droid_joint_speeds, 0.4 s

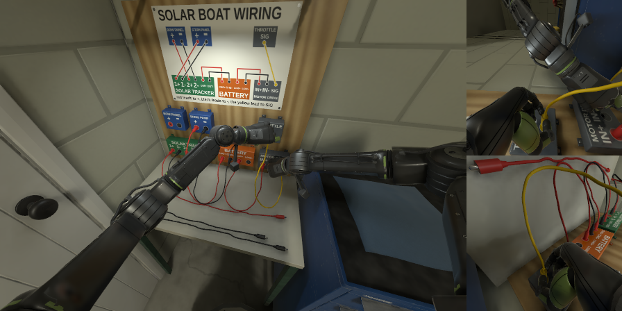R joints 99 42 -123 96 48 -38 -23, 605 -239 89, 68 -49 -55, 21 84 -50, 2, tips 19 35 106, 18 59 108, 7 45 63, -10 43 56, -22 42 51. L joints 63 2 -49 70 75 -40 -77, 616 -162 244, 70 -44 -56, 28 89 -35, 3, tips 21 -34 106, 19 -58 106, 7 -45 63, -10 -43 56, -22 -42 51. Torso joints 405. Base. Head -2 39. Camera 102 -3 586, 78 -3 -63, -3 -100 0

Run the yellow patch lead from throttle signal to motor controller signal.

[-0.01, -0.02, 0.01, -0.09, 0.08, 0.04, -0.10, 1.00, 0.000, 0.000, 0.000, 0.000, 0.000, 0.000, 0.000, 0.000, 0.000, 0.000, 0.000, 0.000, 0.000, 0.000, 0.000, 0.05, -0.06, 0.03, -0.15, 0.08, -0.01, -0.13, 1.00, 0.000, 0.000, 0.000, 0.000, 0.000, 0.000, 0.000, 0.000, 0.000, 0.000, 0.000, 0.000, 0.000, 0.000, 0.000, -0.003, 0.000, 0.000, 0.000, 0.00, 0.00]
